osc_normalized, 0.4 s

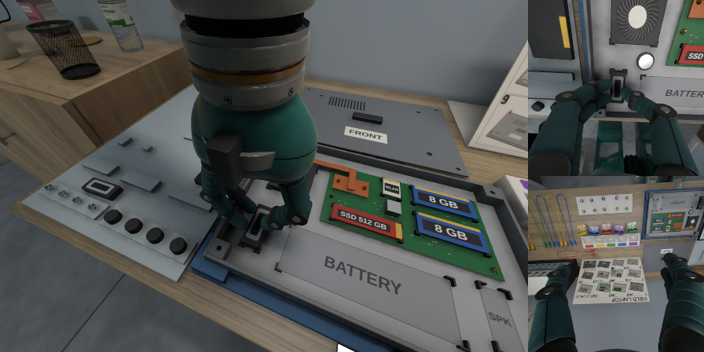R 398 -388 485, 0 0 -100, 0 100 0, 126, tips 0 -75 146, 12 74 147, -12 74 147. L 279 78 40, 0 0 -100, -1 -100 0, 11, tips 0 15 146, 12 -13 147, -12 -14 147. Base. Head 22 49. Camera 179 29 236, 61 24 -75, 37 -93 0

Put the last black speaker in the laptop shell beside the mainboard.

[0.000, 0.000, 0.000, 0.000, 0.000, 0.000, -1.00, 0.000, 0.000, 0.000, 0.000, 0.000, 0.000, 0.000, 0.000, 0.000, -0.004, 0.059, 0.079, 0.013, 0.005, -0.049, 0.78, 0.000, 0.009, 0.000, 0.000, -0.010, -0.001, 0.000, -0.011, -0.002, 0.000, 0.000, 0.000, 0.000, 0.000]
